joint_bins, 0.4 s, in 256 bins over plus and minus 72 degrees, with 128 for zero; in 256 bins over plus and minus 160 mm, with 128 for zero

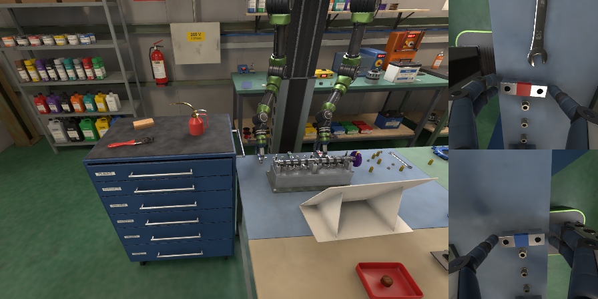R joints 32 -21 79 45 -29 114, 294 -308 20, 0 0 -100, -100 -1 0, 83, tips 0 -50 145, 12 50 147, -12 49 147. L joints -45 -17 75 -47 -36 -105, 294 74 19, 0 0 -100, 100 -6 0, 83, tips 0 51 145, 12 -49 147, -12 -50 147. Torso joints 841. Base. Camera 1370 -577 802, -83 4 -56, 6 100 -2

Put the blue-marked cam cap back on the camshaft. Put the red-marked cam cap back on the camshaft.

128 128 128 128 128 128 146 128 132 127 128 124 128 128 124 128 128 128 128 128 128 128 148 128 124 128 128 132 128 128 133 128 128 128 128 128
